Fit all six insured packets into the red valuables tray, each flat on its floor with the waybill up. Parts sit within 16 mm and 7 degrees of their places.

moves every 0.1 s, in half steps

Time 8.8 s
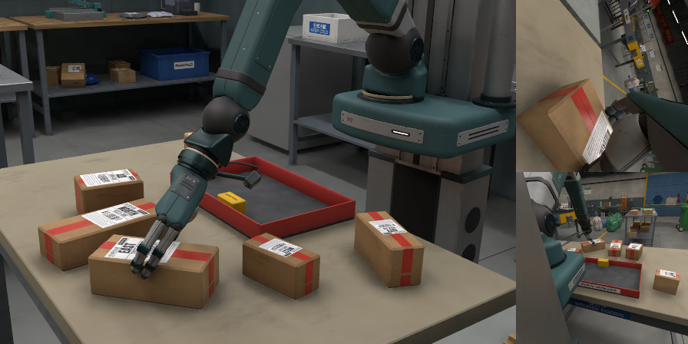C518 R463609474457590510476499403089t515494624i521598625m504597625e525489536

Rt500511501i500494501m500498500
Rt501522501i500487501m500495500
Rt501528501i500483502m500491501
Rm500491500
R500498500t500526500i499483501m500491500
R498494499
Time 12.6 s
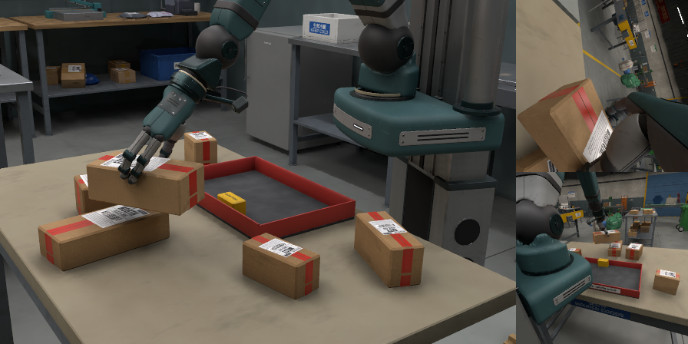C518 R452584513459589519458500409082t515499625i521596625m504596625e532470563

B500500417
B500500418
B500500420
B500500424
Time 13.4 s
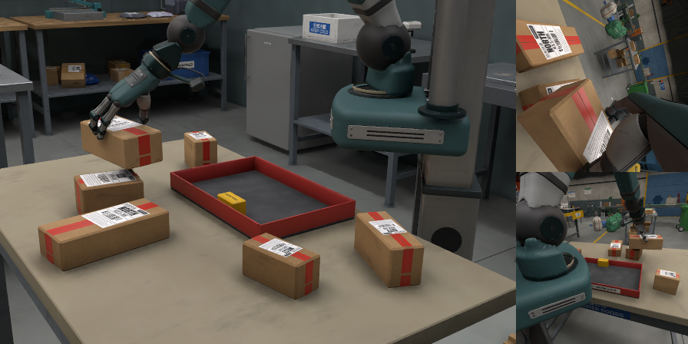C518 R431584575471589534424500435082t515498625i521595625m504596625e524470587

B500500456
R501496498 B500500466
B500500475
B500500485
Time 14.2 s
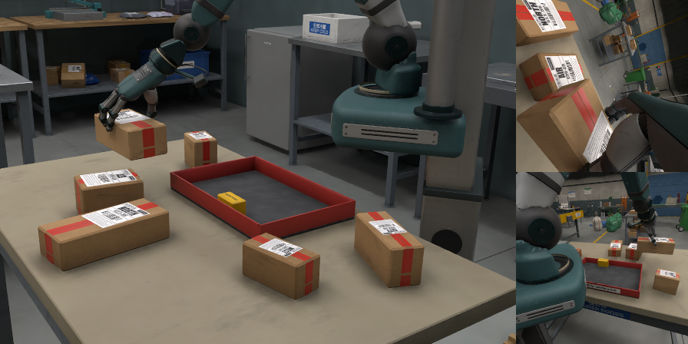C518 R434585588474589536418500442082t515499625i521595625m504596625e528470593

B452500500
B443500500
B439500500
B439500500
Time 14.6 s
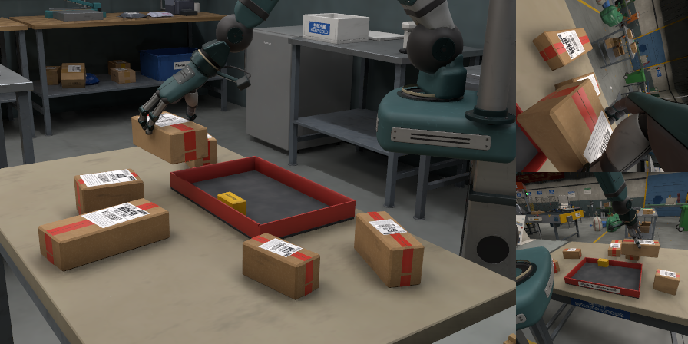C518 R458584580474589537418500442082t515498624i521595625m504596625e549470586

B443500500
B451500500
Rt501525500m500491500 B462500500
B476500500
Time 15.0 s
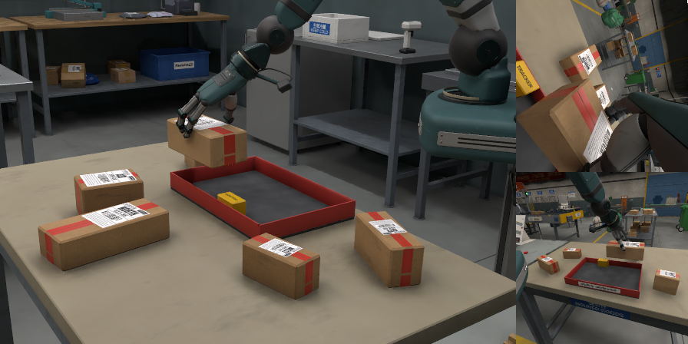C518 R476584574474589537418500442082t515498624i522595625m504596626e569470579

hold
hold
R499508502 B500500500
R511540504499502504500
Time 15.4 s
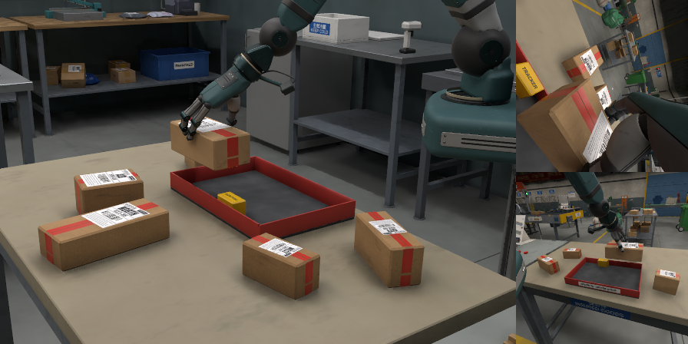C518 R477586574474589536418499443082t515498624i522595625m504596626e571470579

R523574508498504506500
R516574510
R502552505
R499540497
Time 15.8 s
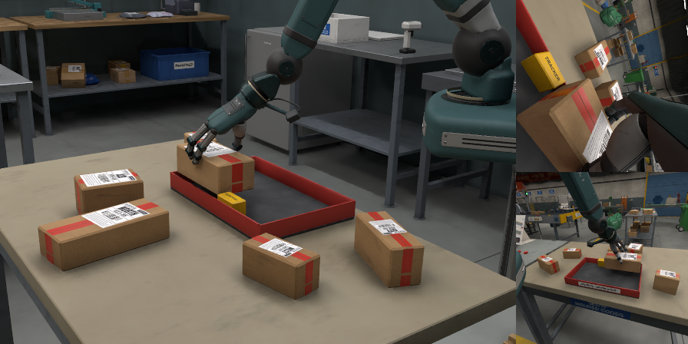C518 R479600575472589536417497444082t515498624i522595625m504596626e563476578

R496540494499500502500
R495538496
R496528499
R499512497
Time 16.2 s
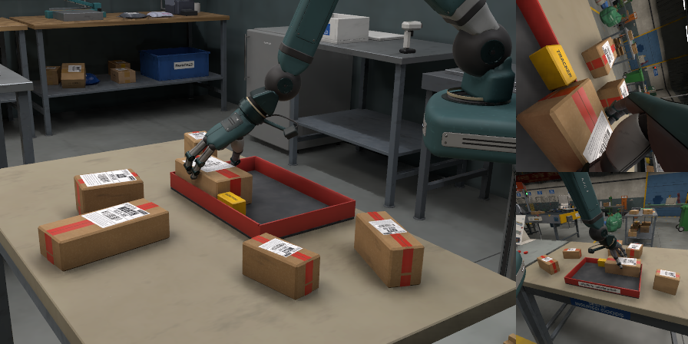C518 R478607574472589536417496444082t515498624i522595625m504596626e557482578

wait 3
R500500500t501513501i499492501m500496500
Rt500499500i500499500m500499500
R500498500t500498500i500502500m500502500
R502494501t500496500i500504500m500504500
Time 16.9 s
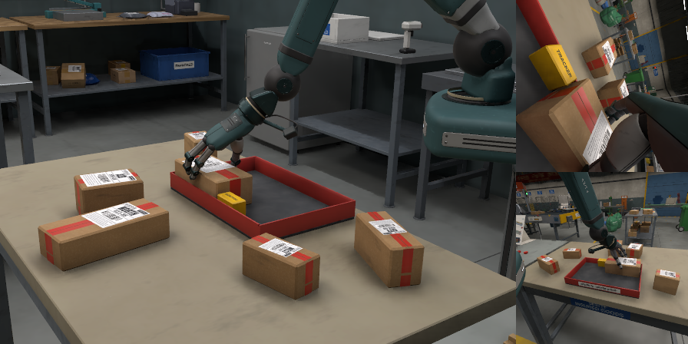C518 R478607574472589536417497444087t515495624i522597625m504598626e557482578

R502476501t500492499i500509499m500510500
R499458497498502499500t500492499i500509499m500510500
R483444494487512502500t500495499i500505499m500506500
R464444489473524503500
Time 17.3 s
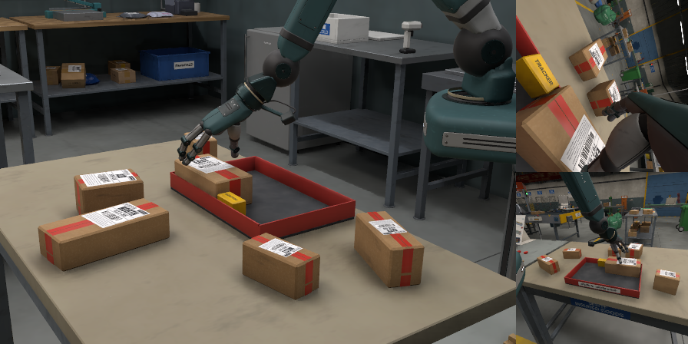C518 R476598573473591532414493449096t515487623i522605624m504607626e561478578

R445462482460536505500
R434482478451544506500
R427496478445546505500
R425500477442548507500
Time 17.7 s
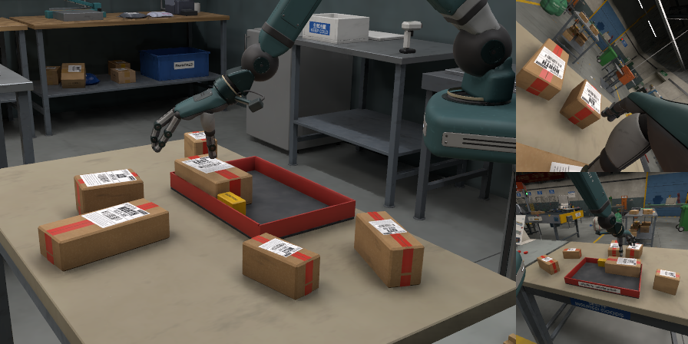C518 R462594568477597505404478484096t515488623i522603625m504607626e558480578

R428502476440546508500
R428502476440544508500
R428504476440544508500
R428504476438542507500
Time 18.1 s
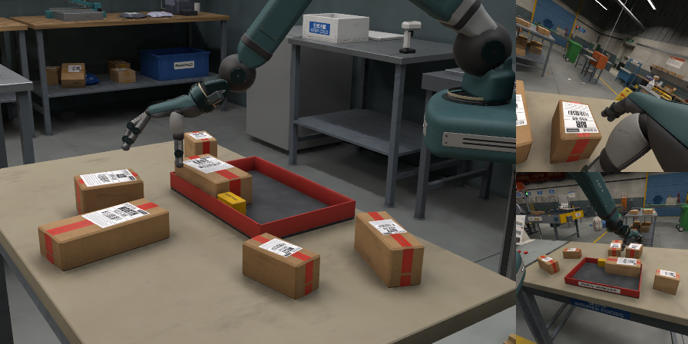C518 R446595561469591471407476527096t515488623i522603625m504607626e551489577

R430506477438540507500
R432506475440538506500
R440506478445532505500
R449504483454528504500
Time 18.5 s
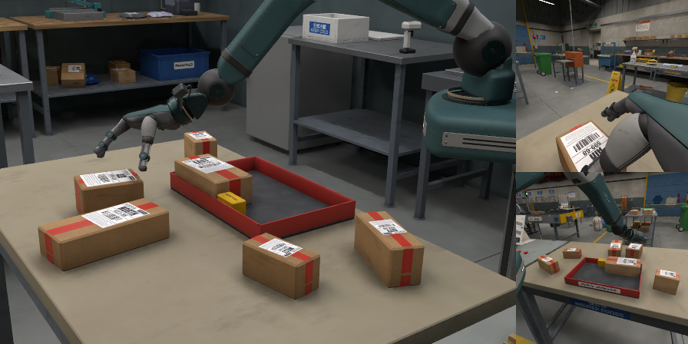C518 R432595555456572447418492557096t515488623i522603625m504607626e544499575

R462504488464520504500
R473502492475514504500
R486502497487508502500
hold
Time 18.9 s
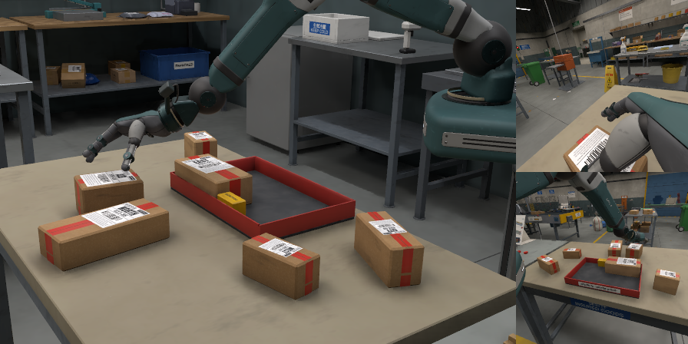C518 R427595553450563440424501565096t515488623i522603625m504607626e541505574

hold
hold
R500498500
hold
R500498500
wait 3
Rt500499500i500504499
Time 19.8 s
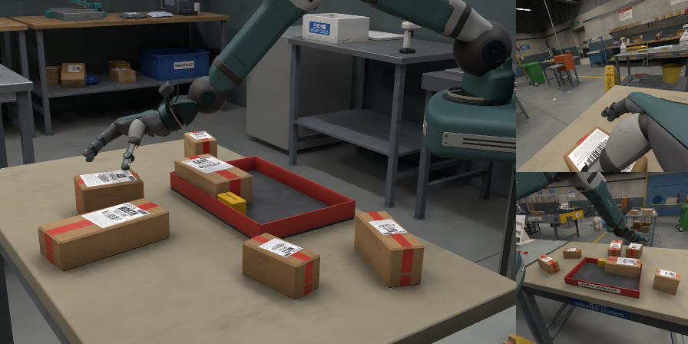C518 R427595553450563440424500564096t515488623i522604625m504607626e541504574

Rt500494497i500510495m500504497
Rt499486493i499516492m500511493
Rt501481487i499519487m500519486
Rt502482487i500517488m500519486
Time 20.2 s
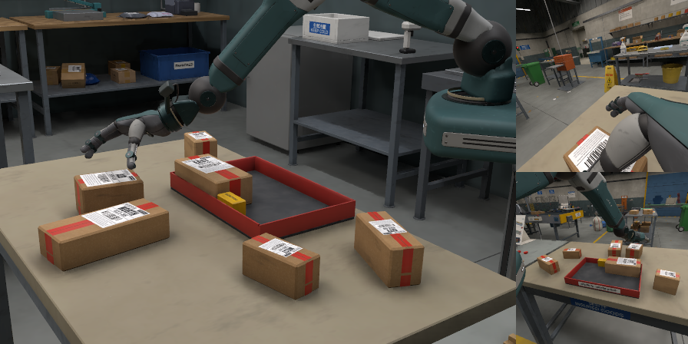C518 R427595553450563440424500565096t515472614i521621615m504620616e541504574

Rt500488490i500510491
Ri500506493m500507494
Rt497498498i500503497
Rt499499499i500502498
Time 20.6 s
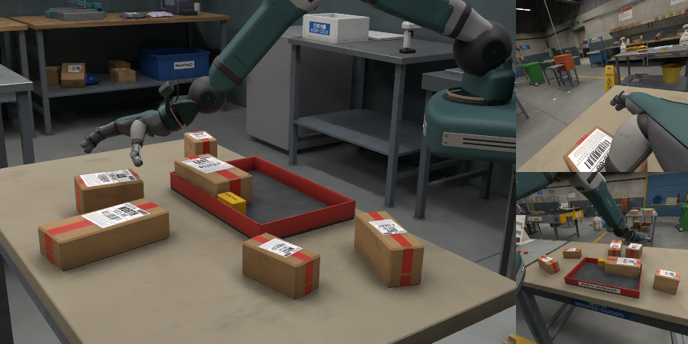C518 R427595553450563440424500565096t514464607i521629607m504630608e541504574

R502508501t501507506i500489509m500488510
R502526501t501512509i500488510m500488510
R503544499i500488510m500488510
R501552498t500509506i500494504
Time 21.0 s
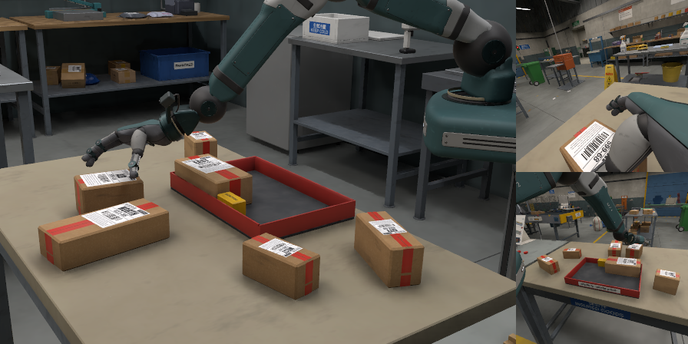C518 R427602553450563440424500564096t515474615i521618617m504618618e539508574

R502548501t500506503i500494504m500495503
R502540501t500504502m500496502
R499526502499500502500t500504502m500497502
R502518501t498499500i500497501m500499500
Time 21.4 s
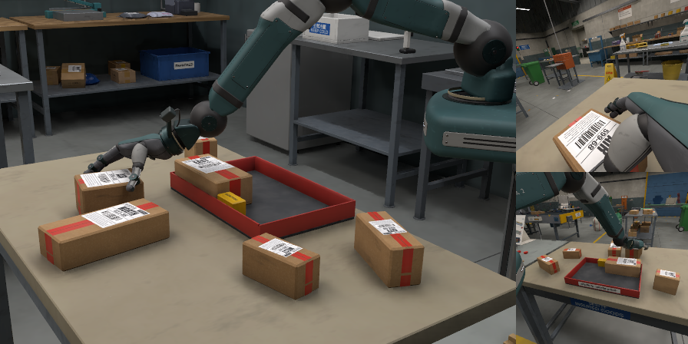C518 R427607553450562440424501565096t521479618i521613620m504614621e537513574

Rt495502500i500493502m500497500
Rt495510503i500488503m500494501
R501506504t495511504i500489504m500492503
Rt496512504i500493502m500495502
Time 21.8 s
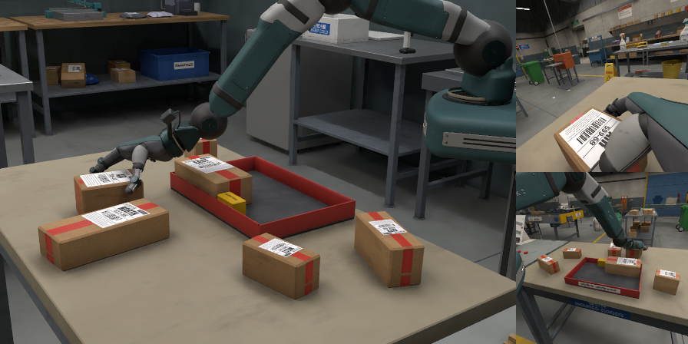C518 R428608553450562440424501565096t519483619i521605623m504607623e537514574

R499492504t496507502i500494503m500493503
R499478502t497507502i500493504m500494503
R500460500t498501500i500494503
R501448498t499501501m500497501
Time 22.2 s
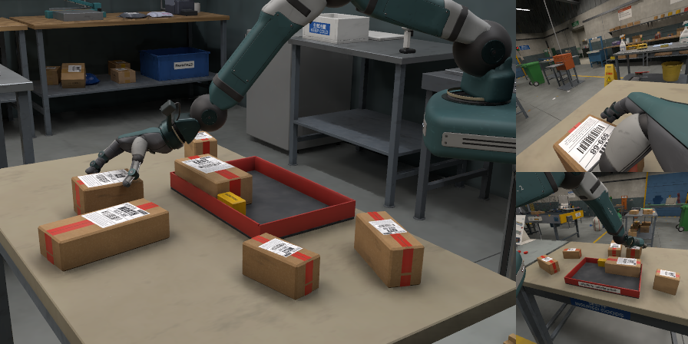C518 R428603553449562440424500565096t516488621i521599626m504601626e538510574

R501454496t499495500i501505499m500505499
R503470492t499493498i500514494m500512496
R502484494
R501494496
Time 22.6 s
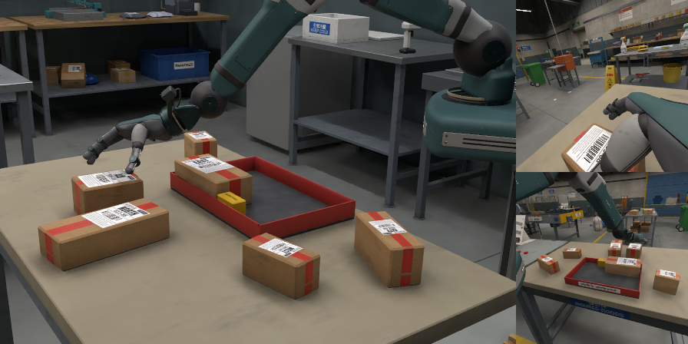C518 R428597552450562440423500564096t515482620i521611621m504612622e540505574

Ri500503498
hold
hold
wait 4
R499516502t500501500i500501499
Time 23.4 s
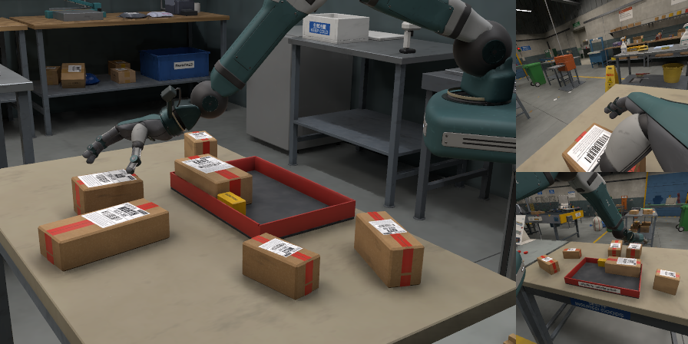C518 R428597552450562440423500564096t515481619i521612620m504613622e540505574

R497532503t500505502i500498501m500498501
R496544505t500502501i500498502
R497544503t500505502i500498501m500497501
R501540503501500498500t500513503i500492502m500494501
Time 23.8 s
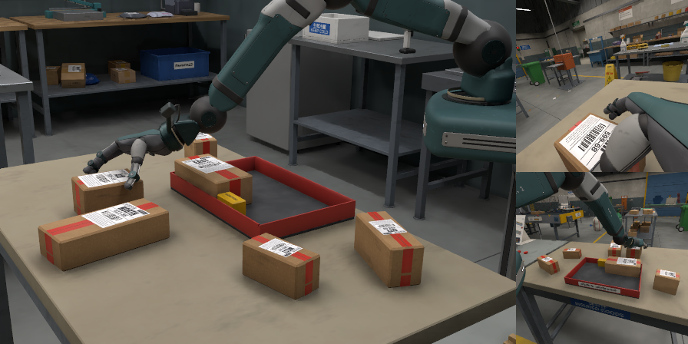C518 R427606553450562440423500564096t515485621i521610621m504610623e538511574

R500528500t500502501i500497501m500499501
R500516500t500506502i500495502m500498501
Rt498509502i500494502m500497500
Rt497496498i500503499m500502499
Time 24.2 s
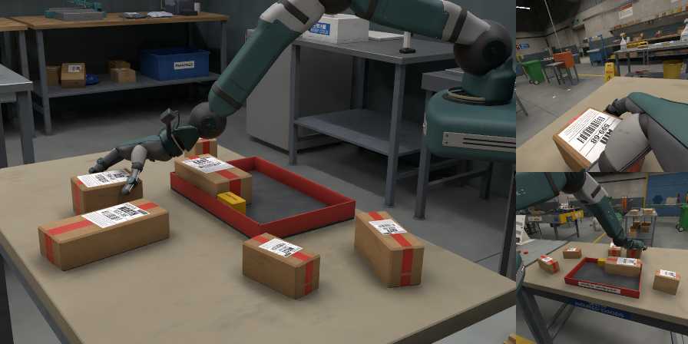C518 R428608552450563440423501564096t519490623i521605623m504607624e537514573

Rt496493498i500506498
Rt496493498i500507498m500499502
Rt497497499m500497502
R501500503m500496502
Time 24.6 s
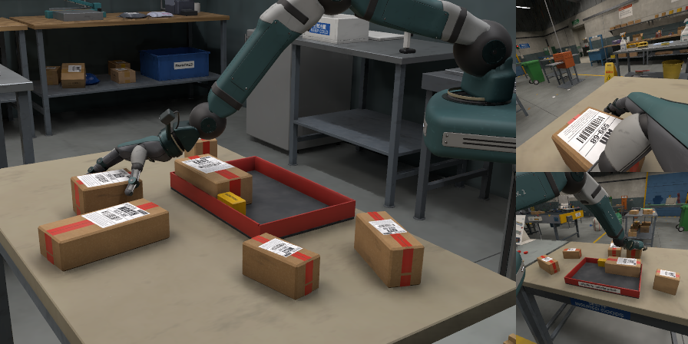C518 R427609553450563440423501564096t518482620i521612621m504607625e537514574

R501502503m500496501
R500502500502498501500t498506502i500495502m499500500
R499502497511494493500t498511503i500492503m500499500
R497500497520488486500t498515504i500490503m500498500
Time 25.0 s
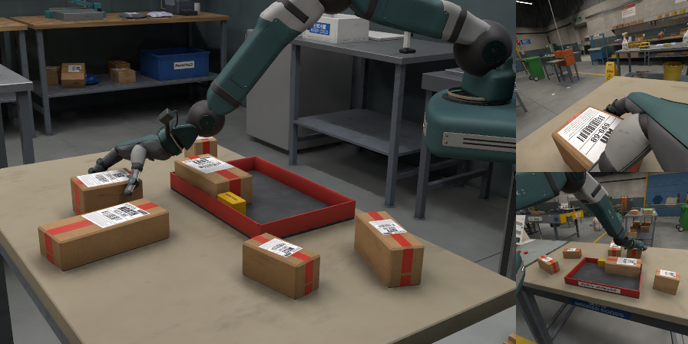C518 R427609553454567442422500562096t517487622i521607623m504605625e537513574

R494498498529480479500
R493496495537474475500t498510503i500493503m500497501
R492494493541466476500t499507502i500492503m500497501
R492494493540464478500i500491503
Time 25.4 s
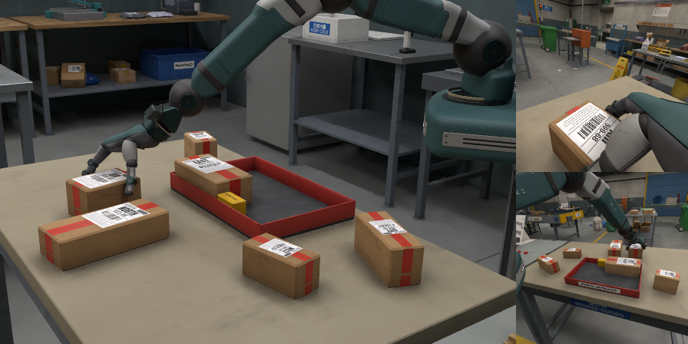C518 R427609552477587456411500545096t516492623i521606624m504602626e537513573

R496496494534466483500t500506502i500490503m500498500
R498498495528470489500t500507502
R499498496517482495500t500512503i499488503m500492499
R499500497t500510502i499490502m500494499
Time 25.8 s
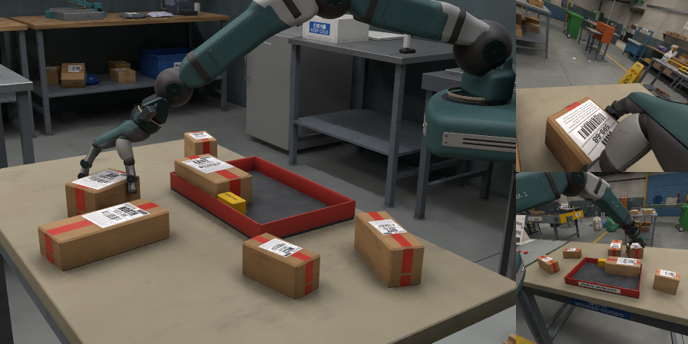C518 R427608552490594468404500529095t516491624i521604624m504598625e536516573

Rt500507502i499491502m500496500
Rt501506502i500493502m500499500
Rt500505501i500495501
Ri500495501m500499500
Rt500504501i500497501m500499500
R500500500500500500500t500499500i500500501m500499500
R500498500497504501500t500497499i500501500m500502500
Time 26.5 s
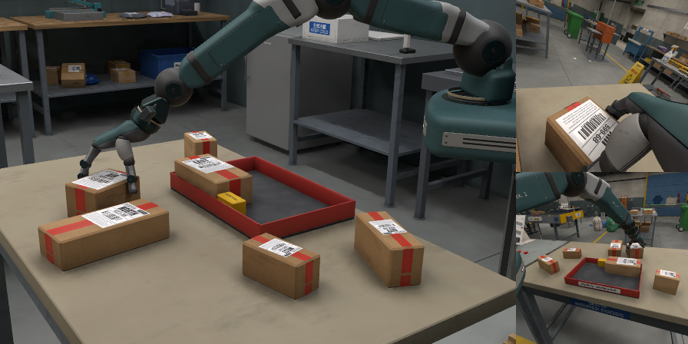C518 R427608552490594468404500529096t516489623i521605624m504598625e536516573

R500498500492508504500t500497499i500502500m500503500
R500500500486516508500t499501500i500499500m500499500
R500498500478522513500t499507502i500499500m500497500
R500496500474524514500t499509503i500497501m500495500
